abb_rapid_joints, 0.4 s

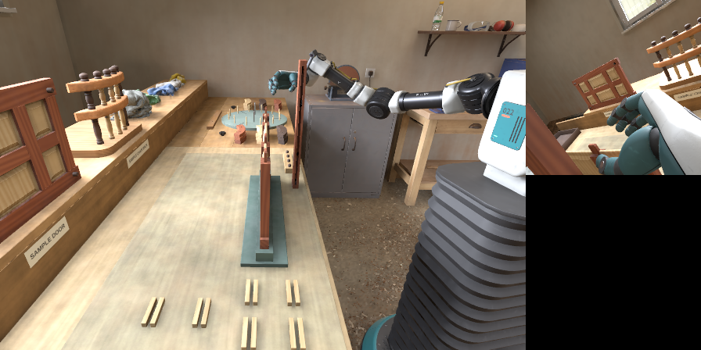R joints 49 60 63 114 -71 13, 559 -484 404, 28 91 -29, 94 -21 26, 41, tips 15 19 125, 22 75 126, 4 74 125, -12 74 121, -28 76 109. Torso joints 402. Base. Camera 837 611 598, -16 -88 -44, -98 18 1
MoveAbsJ [49.0,59.9,63.3,114.2,-70.8,12.8], vmax, fine, tool0;
g_MoveTo 40.5;
Set_thumb [14.9,19.1,124.5];
Set_index [21.5,74.8,125.7];
Set_middle [4.1,74.3,125.0];
Set_ring [-12.2,74.5,121.4];
Set_little [-27.9,76.4,108.8];
Set_torso [401.5];
Set_base [0.0,0.0,0.0];

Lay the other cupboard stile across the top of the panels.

MoveAbsJ [28.2,67.8,64.2,143.0,-62.4,9.2], vmax, fine, tool0;
g_MoveTo 40.4;
Set_thumb [15.0,18.4,124.5];
Set_index [21.2,75.2,125.7];
Set_middle [4.0,74.8,125.0];
Set_ring [-12.2,74.6,121.4];
Set_little [-27.9,76.6,108.8];
Set_base [-0.1,0.1,0.0];
